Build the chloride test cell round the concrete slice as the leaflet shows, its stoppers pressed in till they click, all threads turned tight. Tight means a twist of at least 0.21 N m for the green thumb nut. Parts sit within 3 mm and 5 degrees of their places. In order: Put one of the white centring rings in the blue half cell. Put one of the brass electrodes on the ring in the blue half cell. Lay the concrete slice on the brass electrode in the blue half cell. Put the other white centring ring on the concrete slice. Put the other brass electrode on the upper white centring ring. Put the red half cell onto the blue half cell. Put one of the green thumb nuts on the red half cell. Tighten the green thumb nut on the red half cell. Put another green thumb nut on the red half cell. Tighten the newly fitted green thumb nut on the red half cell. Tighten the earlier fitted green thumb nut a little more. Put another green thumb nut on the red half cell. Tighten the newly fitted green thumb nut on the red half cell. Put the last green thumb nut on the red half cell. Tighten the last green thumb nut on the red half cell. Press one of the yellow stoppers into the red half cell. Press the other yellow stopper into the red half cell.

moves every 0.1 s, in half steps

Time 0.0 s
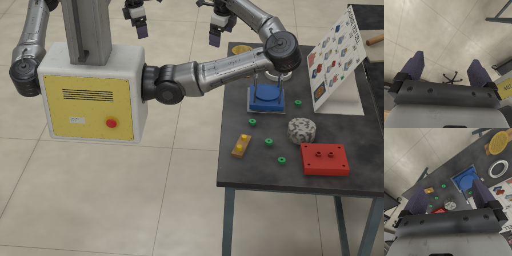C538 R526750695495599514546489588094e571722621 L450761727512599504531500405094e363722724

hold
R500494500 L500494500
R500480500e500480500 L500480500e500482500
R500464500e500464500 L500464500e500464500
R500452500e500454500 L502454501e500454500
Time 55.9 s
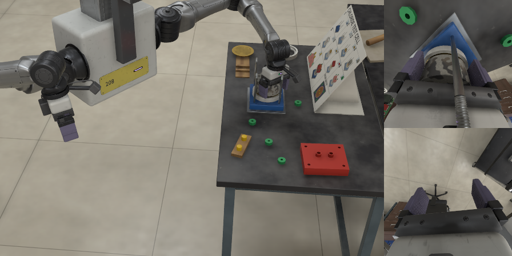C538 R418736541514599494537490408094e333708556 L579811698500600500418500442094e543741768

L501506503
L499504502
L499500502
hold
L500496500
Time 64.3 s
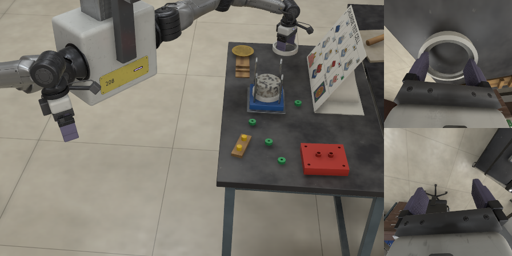C538 R418736541514599494537489408094e333708556 L605819800500600500442500418076e530747778

L499488497
L498476492500502500500
L493462477500508500500
L486452457499514502500
L480446437500522500500e456492527
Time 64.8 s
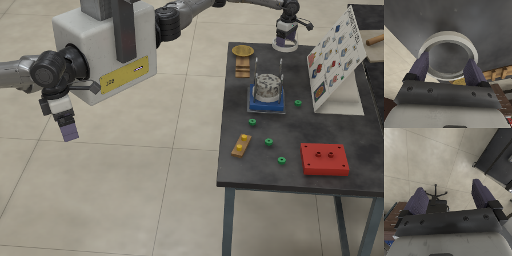C538 R418736541514599494537490408094e333708556 L603810793500600500436500423076e525745782

L475446422500526500500
L472444415500528500500
L473444414499530502500
L473444414497530501500
L473446414497528501500e484496507
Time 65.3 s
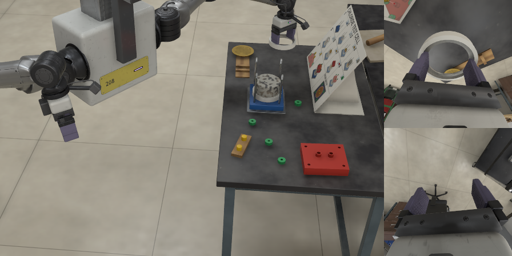C538 R418736541514599494537489408094e333708556 L596796773500600500419500441076e516741787

L473448414499528502500e493500503
L472448411499530502500e503498499
L473452409499530502500e505496499
L472456406499530502500e516498493
L470464403499530502500e521498492
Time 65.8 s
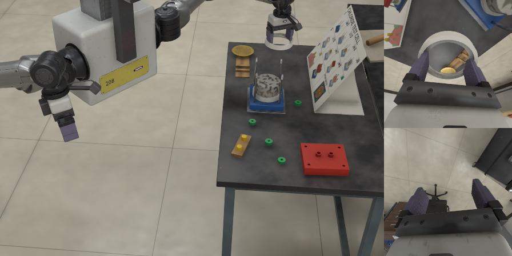C538 R418736541514599494537490408094e333708555 L587781746500600501405500467076e516741787

L468472402497530501500e525498489
L469480400497530501500e531500484
L467486399500530500500e538500479
L468492397500530500500e545500476
L469498400499530502500
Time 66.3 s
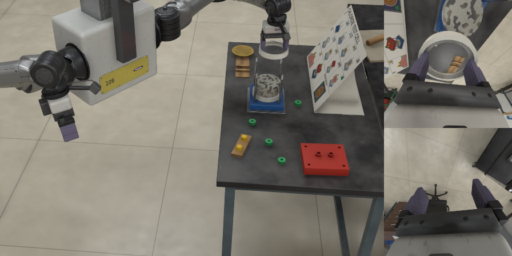C538 R418736541514599494537490408094e332708555 L579777719501600501400501495076e525740782

L473508414499526502500
L478520431499520502500
L486542454499512502500
L492560474500506500500
L496570491
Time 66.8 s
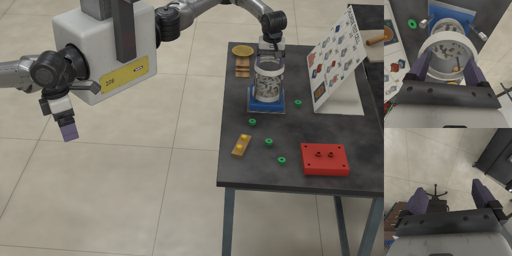C538 R418736541514599494537490408094e333708555 L574788705500600501400500509076e534739776

L498568499
L500552500
L500532500
L500514500
hold
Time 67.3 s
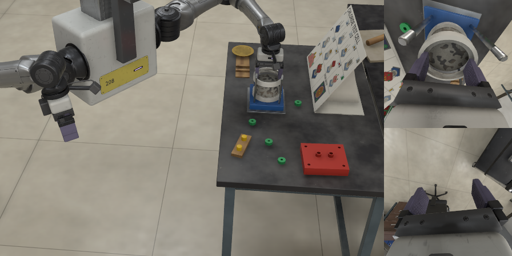C538 R418736541514599494537490408094e333708555 L574798705500600500400500508076e535739776

hold
hold
hold
L502498501
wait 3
L502504501
L502508501
L502514501e502506501
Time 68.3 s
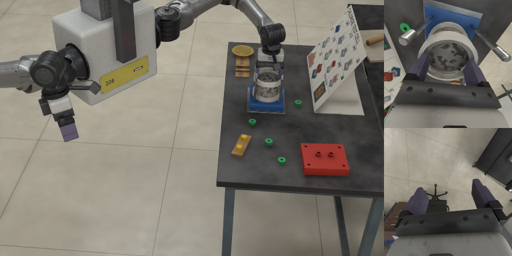C538 R418736541514599494537490408094e332708555 L574799706500600500400500508076e535739776

L500516500e502506501
L500514500e502502501
L500510500e502500501
hold
hold
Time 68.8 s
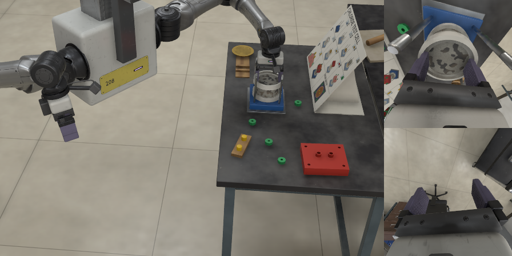C538 R418736541514599494537490408094e333708555 L574801706500600500400500508076e535740775

hold
L500502500500500500490
L500502500500500500490
L500502500500500500490
hold
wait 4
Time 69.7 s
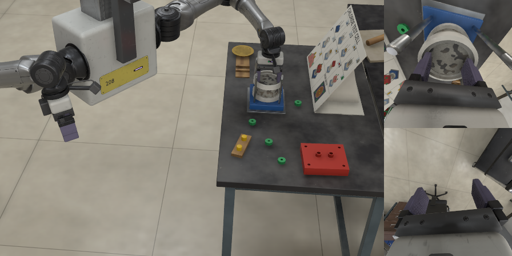C538 R418736541514599494537490408094e333708556 L574802706500600500400500508066e535740775

L500488500
L500472500500500500503
L500446500
L499424502500502500529
L497416510502502501500
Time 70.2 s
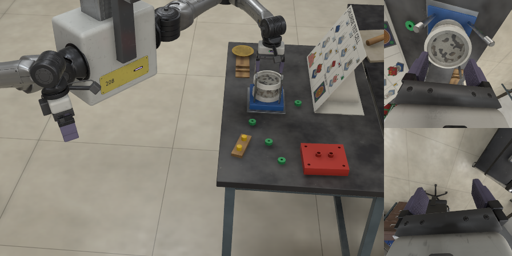C538 R418736541514599494537489408094e333708556 L574788706500600500400500509082e534739776

L493420526505504503500e488504512
L487440553510506503500
L481464575516510505500
L475488592519512507500
L471504602521514508500e433476537
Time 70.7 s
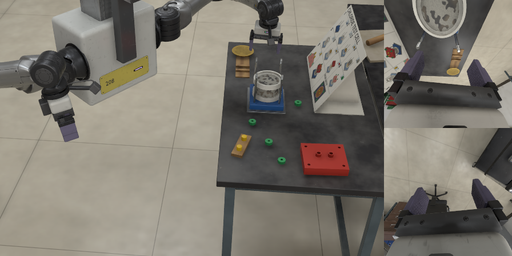C538 R418736541514599494537489408094e332708555 L570777724497599513402494517094e524739783

L471516606523514509500e430454535
L472524605523514509500e434454528
L474532601523514509500e444468520
L475542597523514509500e446480519
L476548595522514511500
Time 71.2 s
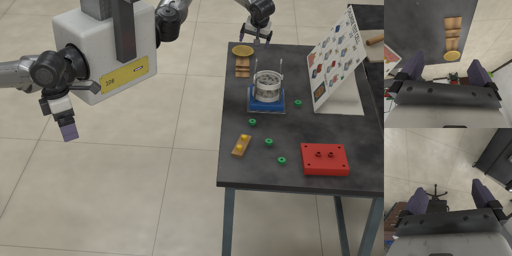C538 R418736541514599494537490408094e332708556 L563785749492594532405483527094e507730790

L476554591522512511500
L477556589520512510500
L478556587519512511500e482488503
L479552578519512511500e490492501
L481546566515510509500e498496499
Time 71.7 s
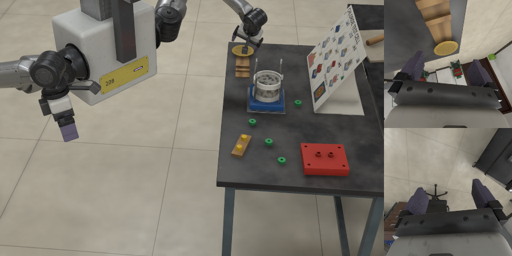C538 R418736541514599494537490408094e332708555 L556801775487585551412466533094e501725791

L488532547510506506500
L492518528507504504500
L497508512
hold
hold
hold
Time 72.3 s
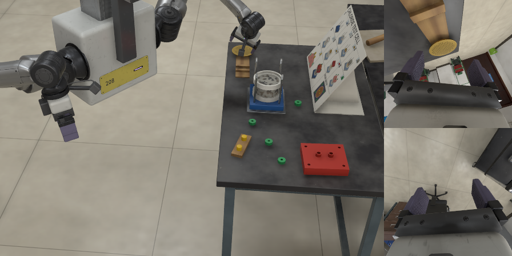C538 R418736541514599494537490408094e332708555 L555805781486582555414462534094e501724791

L499506502492498498500
L499514506485496493500
L497522512477496491500
L496528514469496489500e450520514
L496530514463494487500
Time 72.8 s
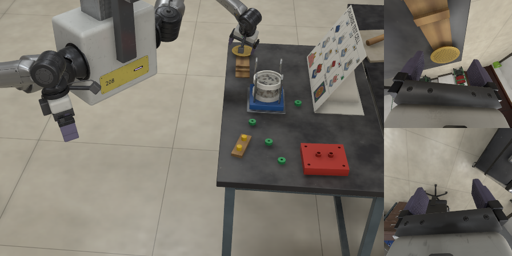C538 R418736541514599494537489408094e332708555 L554810783491592537410476537094e494727793

L495532516463492487500
L495532516464492490500
L496530514464494490500e454534507
L498536515467494489500e459544506
L498544515473494491500e472546504
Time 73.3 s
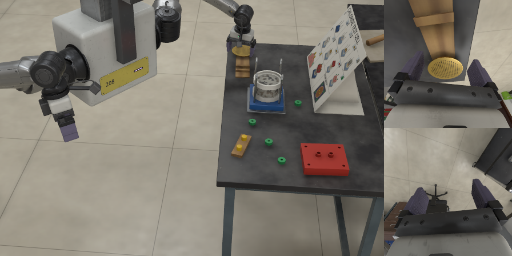C538 R418736541514599494537490408094e333708556 L553819787499600505407497536094e482736795

L502542515484496495500
L505534515494500499500
L507518516
L504506516
L504500509
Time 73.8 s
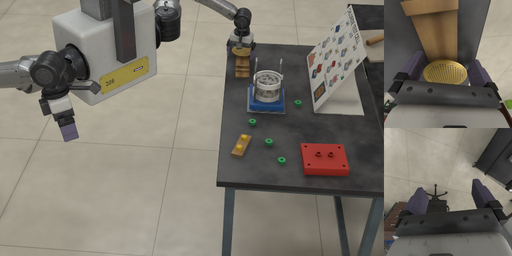C538 R418736541514599494537490408094e333708556 L554826792500600500406500535094e482741795

hold
hold
L500500500500500500492
hold
hold
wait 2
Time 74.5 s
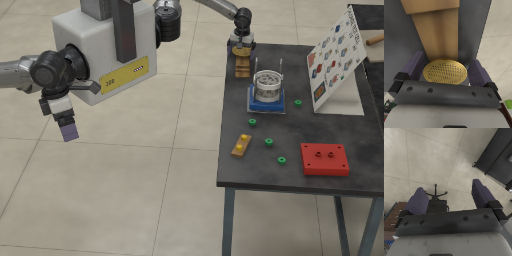C538 R418736541514599494537490408094e333708556 L554825792500600500406500535093e482741795

L500500500500500500490
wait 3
L500496500
L500492500
L500490500
L500492500
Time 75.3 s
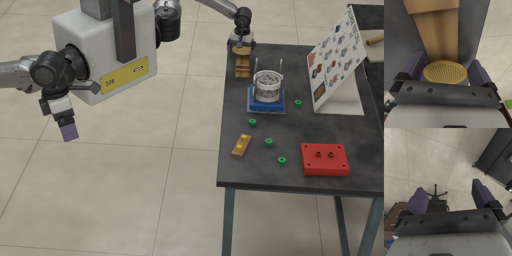C538 R418736541514599494537489408094e333708556 L554824791500600500406500535092e482740795

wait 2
L499498502
hold
L502498501
hold
L500500500
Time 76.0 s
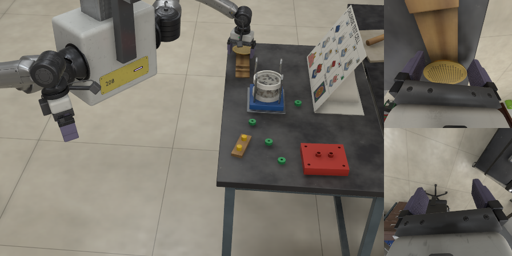C538 R418736541514599494537489408094e333708556 L555824792500600500406500535092e482740795

L500504500
L500508500
L500508500
L500504500
L500502500
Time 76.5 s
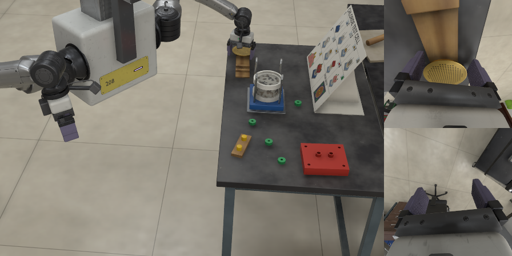C538 R418736541514599494537489408094e333708556 L554825792500600500406500535092e482741795

hold
hold
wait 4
L500502500
hold
hold
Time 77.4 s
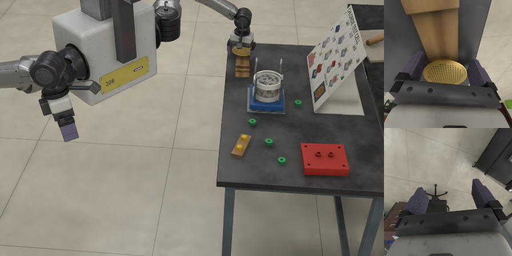C538 R418736541514599494537489408094e333708556 L554825792500600500406500535092e483741795

L500502500500500500510
hold
L500500500
L499492495
L496482488e488496500
L495462490e481486500
L495446492e481476500
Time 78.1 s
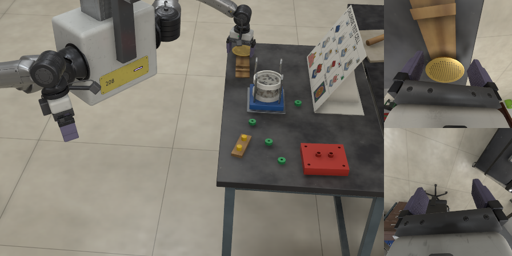C538 R418736541514599494537489408094e333708556 L554819790500600500406500535094e480739795

L499450495
L500466496
L499484497
hold
L500500500
hold
L500500500500498500500
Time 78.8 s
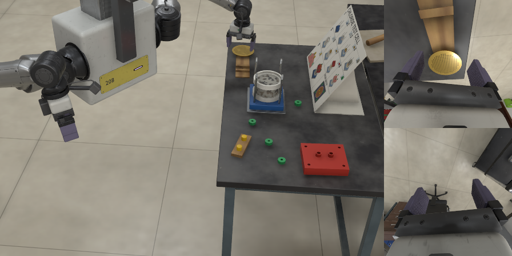C538 R418736541514599494537490408094e332707555 L553813789500600500406500535094e479735795

L503502499500492500500
L506502501500484500500
L511504502500474500500
L515506502500466500500e512512500
L515506502500462500500
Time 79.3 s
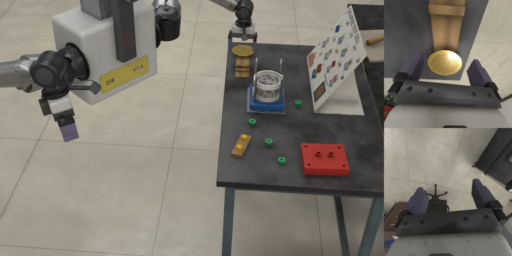C538 R418736541514599494537490408094e332708555 L556814789500600500401500517094e481736795

L515506502500462500500
L514506504500464500500
L514506504500464500500
L515506502500464500500
L515506502500462500500e514512499
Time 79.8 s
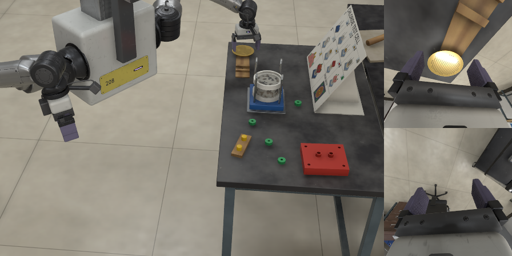C538 R418736541514599494537489408094e332708555 L560816790500600500402500482094e485737795

L515508502500462500500
L513508501500464500500
L514506504500464500500
L514506504500464500500
L515508502500464500500e512510500
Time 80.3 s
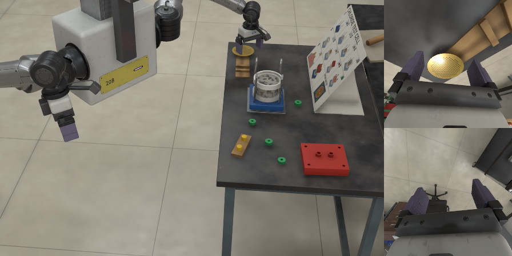C538 R418736541514599494537490408094e332708555 L563818791500600500414500449094e489739795

L514512504500464500500e511512497
L511520504500466500500e515512498
Re500500500 L507526504500472500500e513512498
L499530506500484500500e505514499
L492526509e500508500
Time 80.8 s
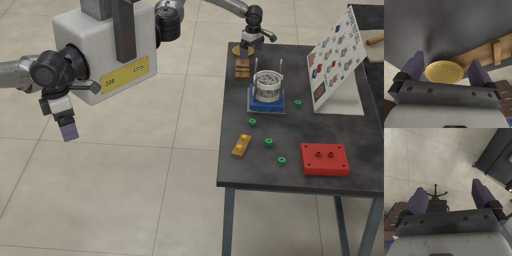C538 R418736541514599494537489408094e332708556 L566823792500600499431499428094e492742794

L488516512e490506501
L488504512
L493500508
hold
L500500500
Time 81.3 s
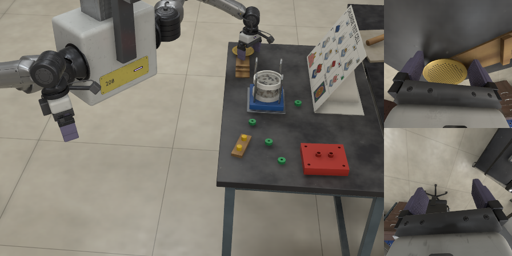C538 R418736541514599494537489408094e333708556 L564825794500600499431499428094e490743794

L500500500500500500491
hold
hold
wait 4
L500496500
L500494500
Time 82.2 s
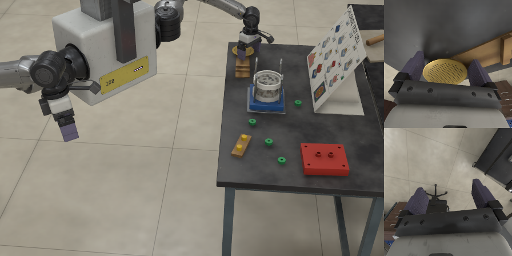C538 R418736541514599494537489408094e333708556 L564825794500600499431499428093e490743794

L500492500
L500492500
L500494500
L500496500
hold
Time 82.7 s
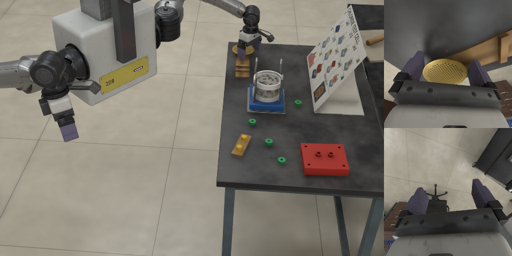C538 R418736541514599494537490408094e333708556 L564824794500600499431499428093e490742795

hold
L500492500
L500480500
L500466496
L503454488
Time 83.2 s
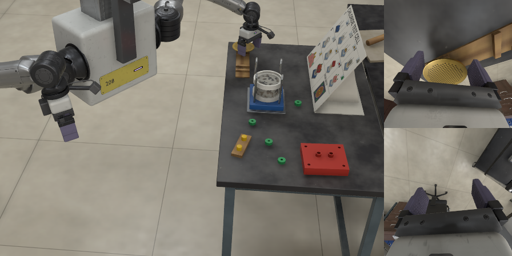C538 R418736541514599494537489408094e333708556 L564820793500600499431499428093e489740795

L508444467499502497500e490482501
L510440448498502496500e493484500
L511444434495502497500e496484500
L513448428495502497500e505486499
L513448424495502497500e508488498
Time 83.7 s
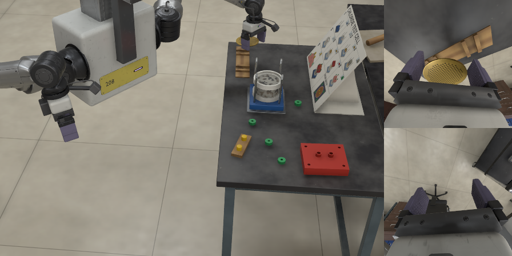C538 R418736541514599494537490408094e333708556 L567803777503600496430500429093e488735795

L514448422495502497500e513488498
L513450424495504497500e518492497
L515448425496504495500e524492496
L515450425496502495500e526496495
L513450424495502497500e529494494
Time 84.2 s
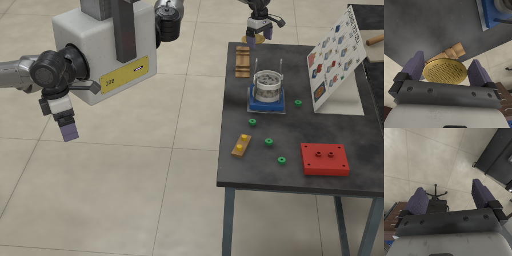C538 R418736541514599494537490408094e333708555 L570789756507599492428500430093e492733794

L512454421495502497500e535498493
L513456419496502495500e537500492
L515462416494504494500e547504488
L517468414495504497500
L518474413495502497500
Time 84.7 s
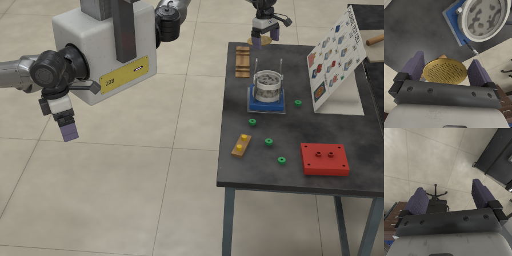C538 R418736541514599494537490408094e333708555 L574779734510599488426499432093e504733791

L516480412496502495500
L514486410494502494500
L515492409496504495500e565510474
L516496412495504497500e569514467
L516500419495502497500e566514465
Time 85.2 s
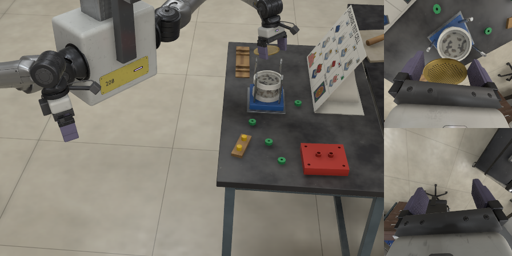C538 R418736541514599494537489408094e333708556 L578776709514598483425499434093e522735784

L511512434
L509524450498502496500
L504544470
L502558485
L501560494
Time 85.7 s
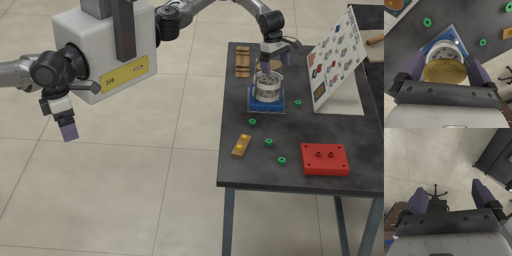C538 R418736541514599494537490408094e332707555 L580787699516597481424500435093e531736778

L500552500
L499538502
L500522500
L500510500
hold
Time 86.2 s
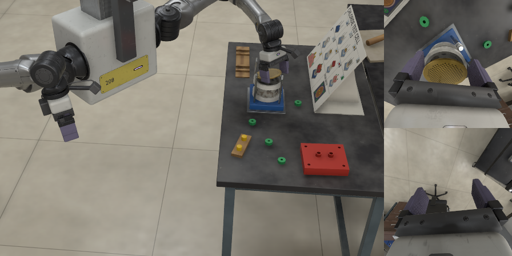C538 R418736541514599494537489408094e332707555 L580795699516597481424500435093e532736777

hold
hold
L502502501
L502506501
L502510501500502500500
L500512500
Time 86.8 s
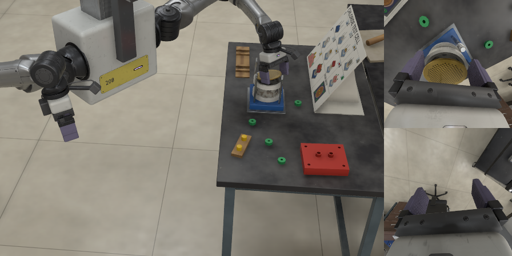C538 R418736541514599494537489408094e332707555 L580797699516597481424500435093e532735777

L500510500
L499506502
hold
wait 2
L500500500500500500510
hold
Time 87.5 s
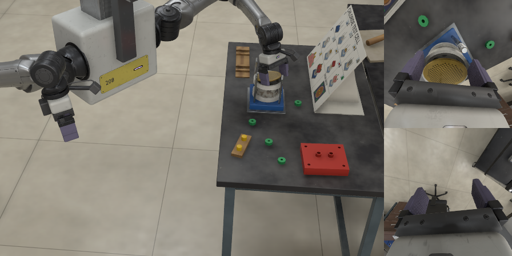C538 R418736541514599494537490408094e332707555 L580798700516597481424500436093e532735777

L501500498
hold
L504498498
L504498498
L502498497
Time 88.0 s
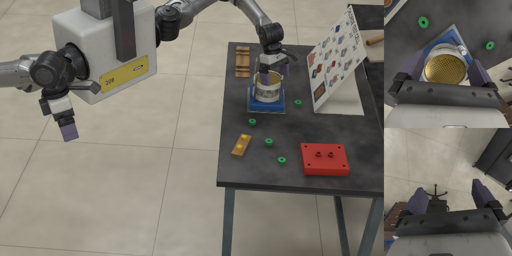C538 R418736541514599494537490408094e332707555 L580798699516597481424500436094e533736777

L501498498
hold
hold
L500488500
L500470500
L501446498e491502507
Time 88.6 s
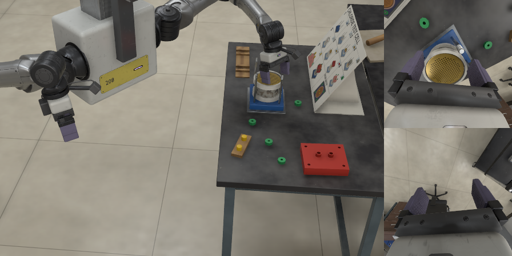C538 R418736541514599494537489408094e332707555 L580794699516597481424500436094e533735777

L501428494500498500460e495504504
L505432480498494499460e511508493
L512446461495488497460
L521476433492482493460
L527500416491476492460
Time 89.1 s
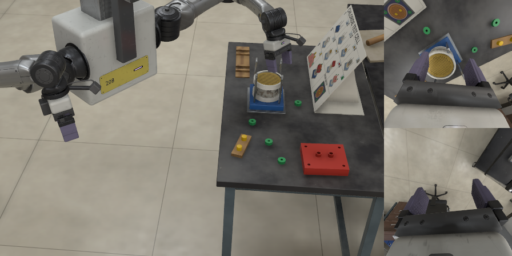C538 R418736541514599494537490408094e332708555 L583780690520596479429500429071e538737773

L530514404488474493462
L530522399485472493500
L530526396484472492500
L531526397484472492500
L531524397484472492500
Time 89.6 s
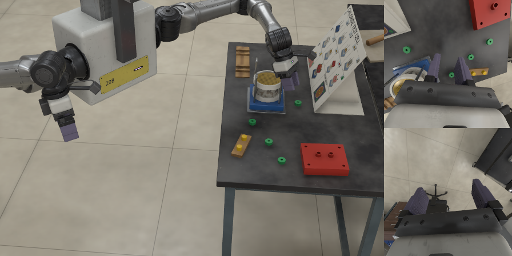C538 R418736541514599494537490408094e332708555 L591785663532591474450493414033e555742754

L531524397484474492500
L531524397481474493500
L530524399481474493500e536524417
L530524399481474493500e532520412
L530522399481474493500
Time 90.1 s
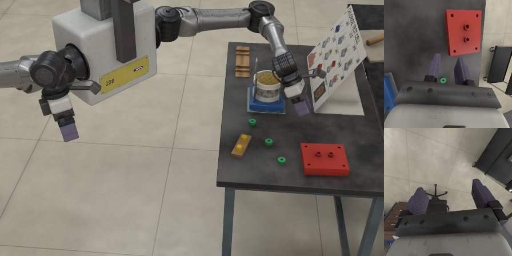C538 R418736541514599494537490408094e333708555 L600792635544584469472480406033e566749730

L528522407480478495500
L524520421481482496500
L518514448489486496500
L511508469495492497500
L505502487
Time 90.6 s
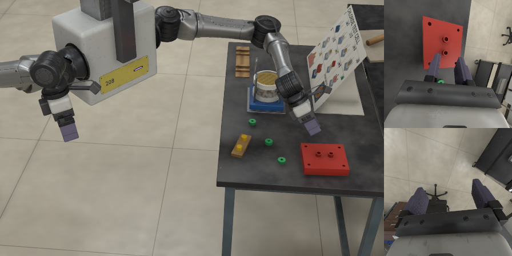C538 R418736541514599494537489408094e332708555 L605796617552578466485469406033e569755714

L502500497498500499500
hold
hold
L504506500503500507500
L509512496509500512500
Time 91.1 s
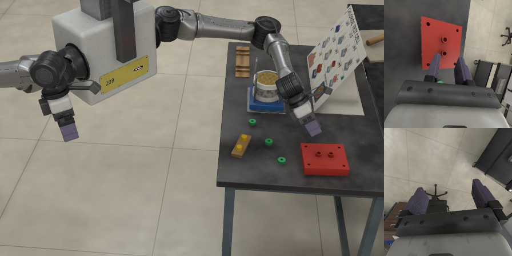C538 R418736541514599494537490408094e332708555 L605796617552578465486468406033e569755713

L512520491514500520500
L515526490517500526500
L517528491519498530500
L515528490519498530500
L516528489519500530500e500496437
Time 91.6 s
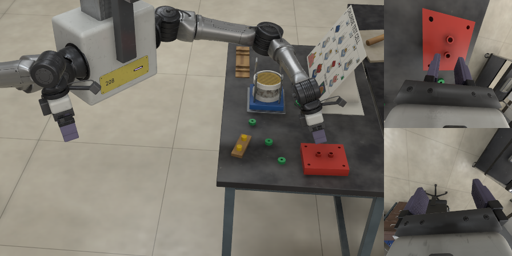C538 R418736541514599494537489408094e332708555 L610804614530593480493481402033e569755701

L516528489520500528500
L518528490520500528500
L515530490517500529500
L511534493516500524500
L509538496513500517500
